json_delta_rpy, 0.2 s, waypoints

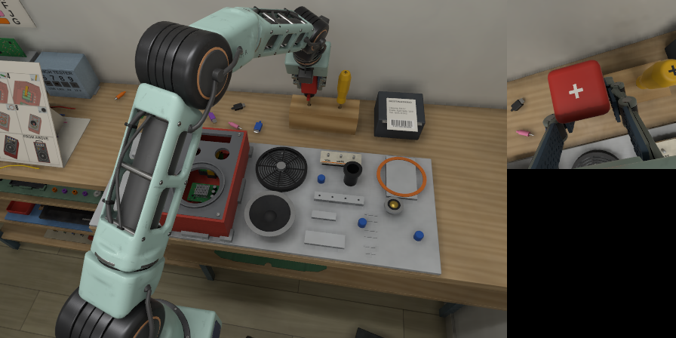R 714 -218 156, 45 -2 -89, -5 -100 0, 41. Base. Camera -47 -259 862, 55 17 -82, 17 -98 -9

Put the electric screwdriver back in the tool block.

{"arm": {"position": {"x": -1.0, "y": 0.5, "z": -8.3}, "rotation": {"roll": 0.3, "pitch": -0.4, "yaw": -0.1}, "grip": 0.23}, "base": {"forward": 0.1, "left": 0.1, "turn_left": 0.0}}
